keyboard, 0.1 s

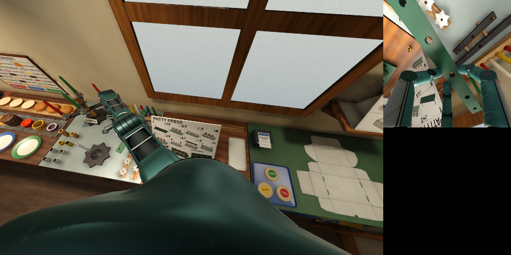R -347 665 380, 10 98 17, -7 -16 98, 33, tips 0 -21 149, 28 16 152, -18 10 149. Base. Camera 887, 0 86 51, 100 0 0

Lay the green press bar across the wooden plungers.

> x15 thumb 0 -2 0 index 2 2 1 middle -2 1 1 B -21 0 0.0
